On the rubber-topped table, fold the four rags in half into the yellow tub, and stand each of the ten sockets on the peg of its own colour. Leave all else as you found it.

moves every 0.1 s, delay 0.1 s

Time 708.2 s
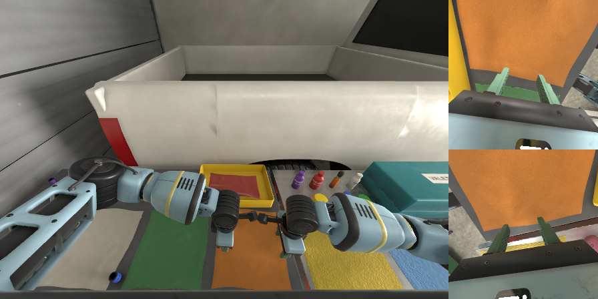C540 R550647298501600500506500600058e622584273 L501649301500600499493499400058e428570305 E500540

R500515501 L500515498
R500517502 L500517498
R500516502 L500516498
R500512501 L500513499
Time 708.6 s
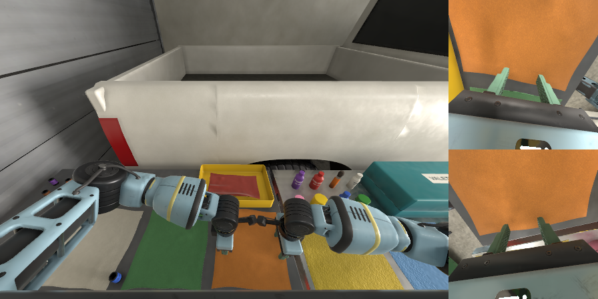C540 R550653298501600500506500600058e621586273 L501655300500600499493499400058e429574304 E500540

R500509500 L500510499
R499508500 L499508500
R499506500 L500506500
R500504500 L500504500
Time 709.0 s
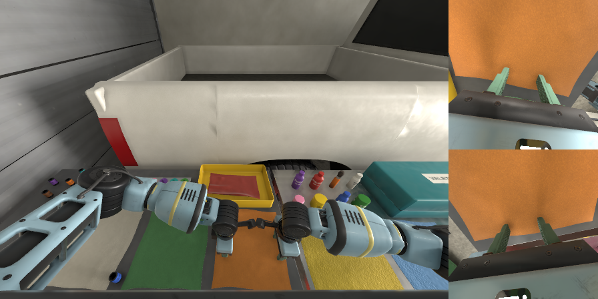C540 R550658299501600500506500600058e620588272 L501659300500600499493499400058e429577303 E500540

L500503500
R501503500
hold
hold
R501503500500500500497 L500503500501500500497
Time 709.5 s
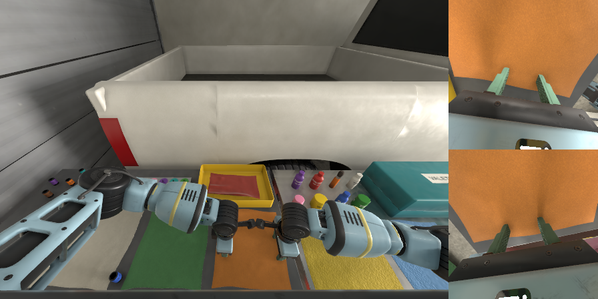C540 R550658299501600500506500600058e620588272 L501660300500600499493499400058e429577303 E500540

hold
R501503500499500500497 L500503500500500500497
L500503501
R501503500500500500497 L500503501501499500497
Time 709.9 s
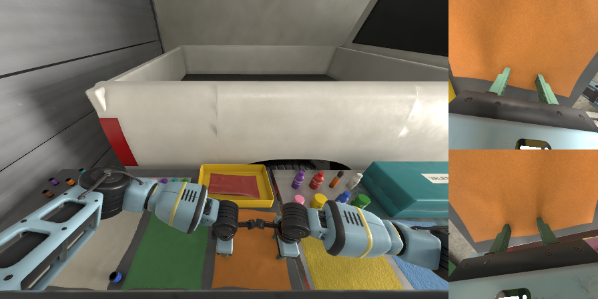C540 R550658299501600500505500600054e620588272 L501660300500600499493499400054e430577303 E500540

hold
R501503499499500500497 L500503501500500500497
hold
R501503500500501500497 L500503501501500500497
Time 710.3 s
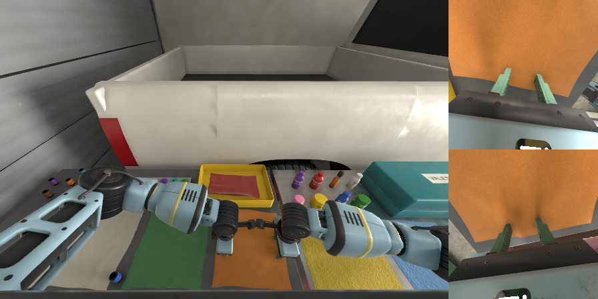C540 R550658299501600500505500600049e620588272 L501660300500600499493499400049e430577303 E500540

hold
R501503499499500500497 L500503501500500500497
hold
R501503500500500500497 L500503502501500500497
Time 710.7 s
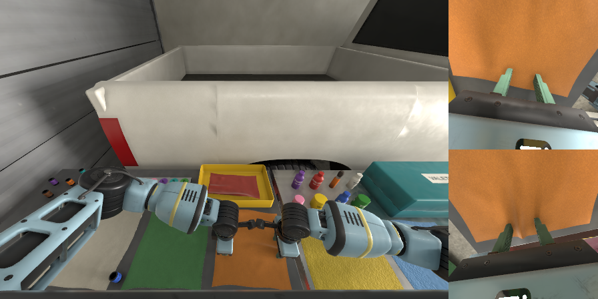C540 R550658299501600500506500600045e620588272 L501660299500600499493499400045e430577303 E500540

hold
R501503500499500500497 L500503501500500500497
hold
R501503500500500500497 L500503501501499500497
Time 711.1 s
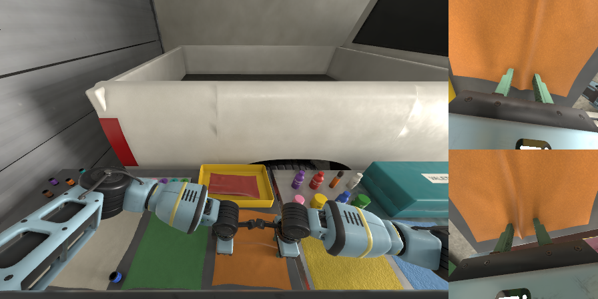C540 R550658299501600500506500600041e620588272 L501660300500600499493499400040e430577303 E500540

hold
R500503499499500500497 L500503501500500500497
hold
R501503500500500500497 L500503501501500499497
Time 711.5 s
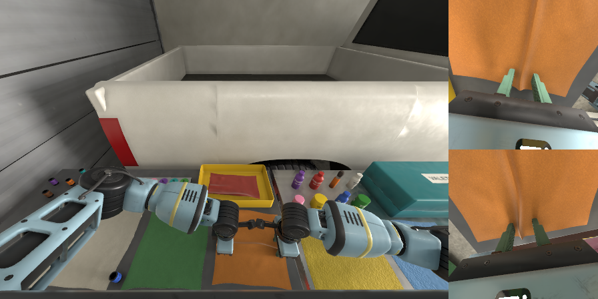C540 R550658299501600500506500600037e620588272 L501660300500600499494499400036e430577303 E500540

hold
R501503499499500500497 L499503501500500500497
hold
R501503500500500500497 L500503502501500500497
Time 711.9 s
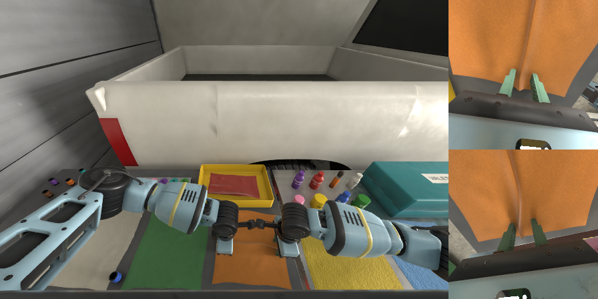C540 R550658299501600500505500600032e620588272 L501660299500600499493499400031e429577303 E500540

hold
R501503499499501500497 L499503501500500500497
hold
R501503500500500500497 L499503502501500500497
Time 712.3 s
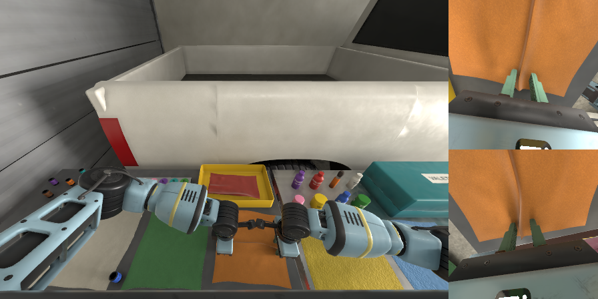C540 R550658299501600500506500600028e620588272 L501660299500600499493499400027e429577303 E500540

hold
R501503500500500500497 L499503501500500500497
R501503500
R501503500499500500497 L500503501500499500497
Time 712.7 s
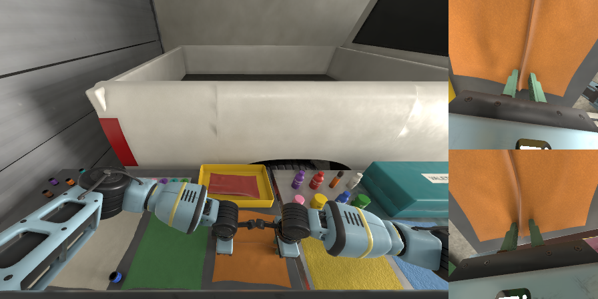C540 R550658299500600501506499600023e620588272 L501660300500600499493499400023e429577303 E500540

hold
R501503500500500500497 L499503501501500500497
hold
R501503500500500500497 L499503501500500500497
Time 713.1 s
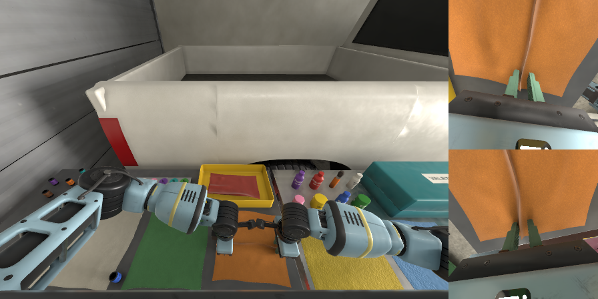C540 R550658299500600500506500600019e620588272 L501660299500600500494500400018e429577303 E500540

hold
R501503500500500500497 L499503501500500500497
hold
R501503500499500500497 L500503501500500501497
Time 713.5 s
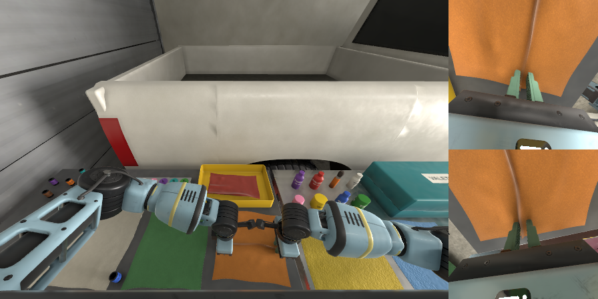C540 R550658299500600500505500600015e620588272 L501660299501600499494499400014e429577303 E500540

hold
R501503501500501500497 L499503501501500500497
hold
R501503500500500500497 L499503500500500500497
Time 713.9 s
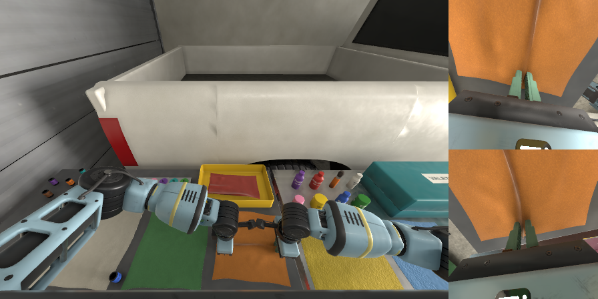C540 R550658299500600500506500600010e620588272 L501660300500600500493500400009e430577303 E500540

hold
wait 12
R501502501 L499502500
R501500502 L500500500
R501492502 L500491500
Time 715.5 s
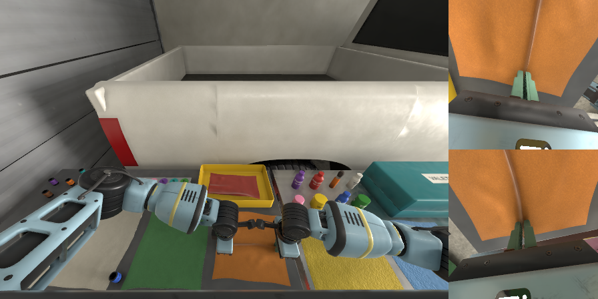C540 R550658298500600500506500600006e620588272 L501660300500600500493500400003e429577303 E500540

R501482502501500500495 L500481500501500500495
R500475501e504487504 L499475501e497483504
R500474500501500500500 L500474499e497482505
R500474501 L500474500501500500500e497483504
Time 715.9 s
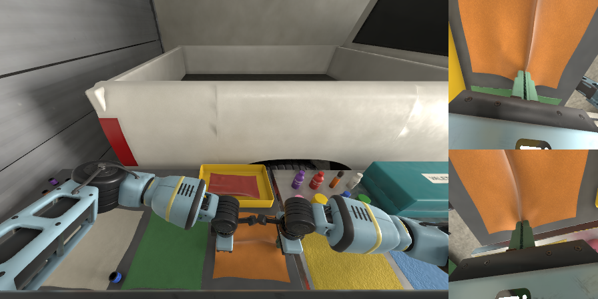C540 R550650299500600501506499600002e621585273 L501651300500600501494501400002e428573304 E500540

R500474501501500500500 L499475500
R500473502 L500473502501500500500
R500474502501500500500 L499474503501500500500
R499474505502500500500 L499473505502500500500
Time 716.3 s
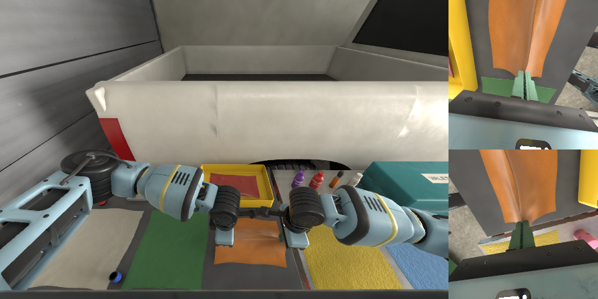C540 R550638300500600503506497600002e623580274 L501639301500600503493503400002e427566306 E500540

R499473507503500499500 L499472506503499500500
R499472509504499499500 L499472509504499500500
R498471512505498500500 L498472511505499501500
R497472515505499500500 L497472514506499500500
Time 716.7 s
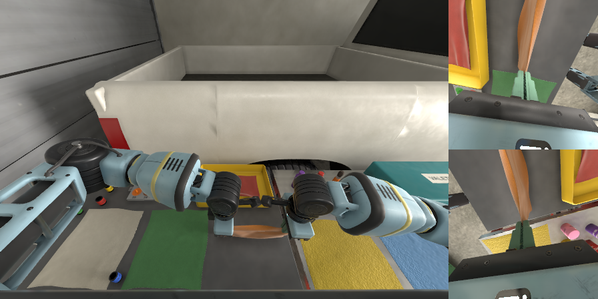C540 R550625303501600508505492600002e623576277 L501627304500600508494508400002e425559307 E500540

R497473517506499500500 L497473516506499500500e496479501
R496476520506499500500 L496475519506499500500e496480500
R496478523506499500500 L496477522505498500500e495483500
R495481527505499499500 L495481525505499500500
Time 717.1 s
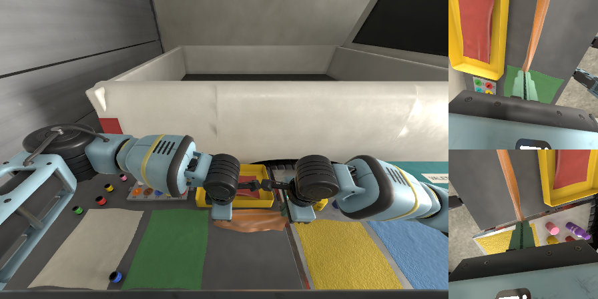C540 R548614311500599517503483598002e622571281 L499615312500599517496517401002e423550307 E500540

R494484530505499499500 L494484528505499500500
R494486532505499500500 L494486531505499500500
R494489532504499500500e490491511 L494488531504499500500
R494491532504499500500 L494491531504499500500
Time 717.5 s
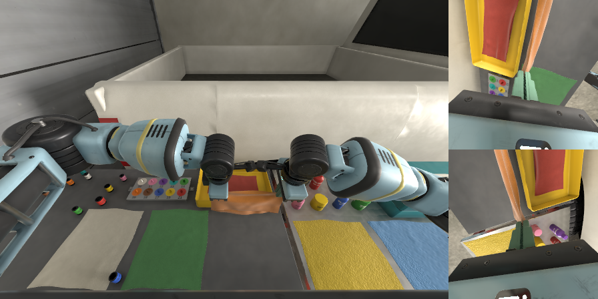C540 R546607324500597524502476597002e617568286 L497608324500597523498523403002e421545307 E500540

R493492533505499500500 L494492532504500500500
R493495533504500500500 L493495532504500500500
R494497534503500500500 L494496533
R494499534503499500500 L494498533502499499500
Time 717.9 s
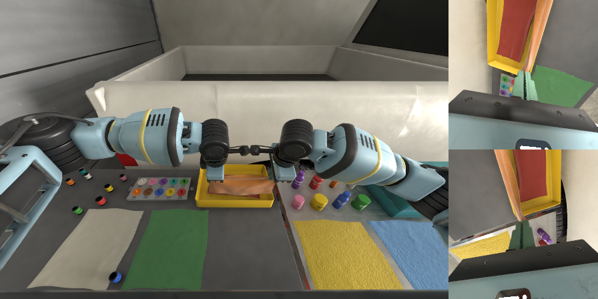C540 R543604339500596528501472596002e612565291 L494605338500596529498529404002e419544306 E500540

R494500534503499500500 L495500533503499499500e502499500
R495500533503500500500 L494501534503499500500
R495500533503500500500 L495500534503500500500
R495503533503499500500 L495503532502500500500
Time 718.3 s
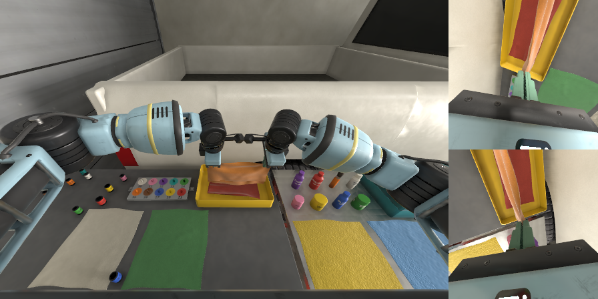C540 R541604352500595531500469595002e605565296 L492605352500595531500531405002e421544307 E500540

R495504533 L496504532502500500500
R497504531502500500500 L497505530
R498505529 L498506528
R498507528 L498507527
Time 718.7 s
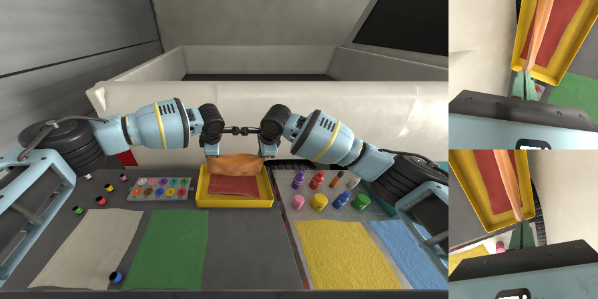C540 R539605368500594534500466594002e598565300 L490607368500594534499534406002e425547307 E500540

R498508527 L499508527
R498508524 L499508525
R499507521 L499507521
R499505515 L499505514
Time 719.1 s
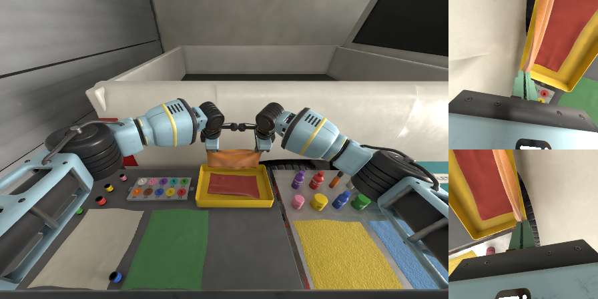C540 R538609379500594534500466594002e589565303 L489610379500594534500534406002e432550308 E500540

R499502509 L500502508
L500501504
hold
R501501500 L500500500
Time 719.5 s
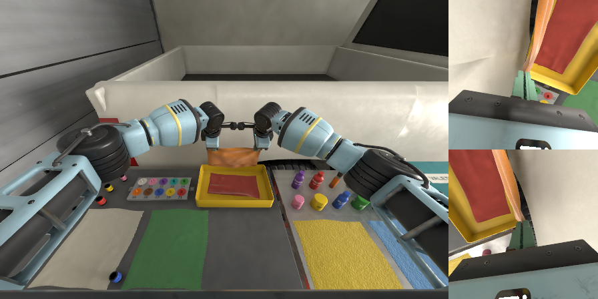C540 R538610383500594534500466594002e586565304 L489611383500594534500534406002e436552308 E500540

hold
hold
hold
hold
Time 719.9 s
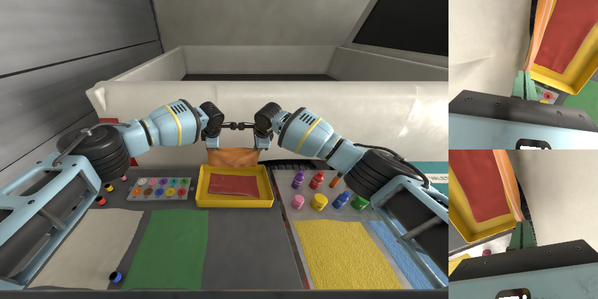C540 R538610383500594534500466594002e586565304 L489611382500594534499534406002e436552308 E500540

hold
hold
hold
hold
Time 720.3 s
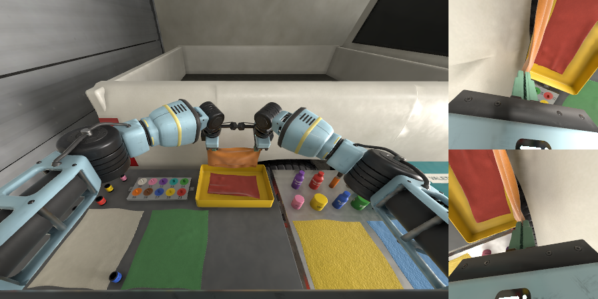C540 R538610383500594534500466594002e586565304 L489611382500594534500534406002e436552308 E500540

hold
hold
R500502500 L500502500
R500505501 L500505501e502499500
R499509501 L500510501e503502500
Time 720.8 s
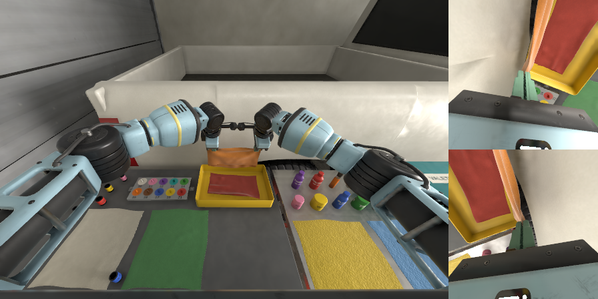C540 R538611383500594534500466594002e586565304 L489612383500594534500534406002e436552308 E500540

R499513502 L500513502e503506500
R500517502 L500517502
R500519502e498505500 L501519502
R500519499 L501519500
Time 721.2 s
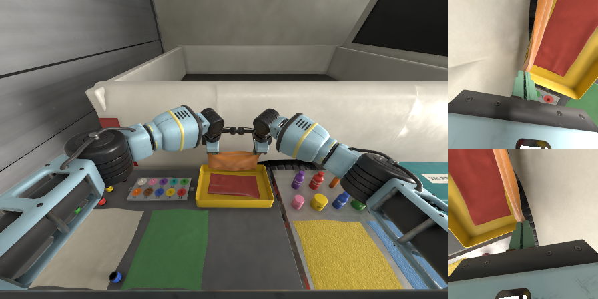C540 R538617384500594534500466594002e585567304 L489618383500594534499534406002e437554308 E500540

R500518496 L500519496
R500517491 L499516491
R499513487 L499513488
R500513485 L500513486
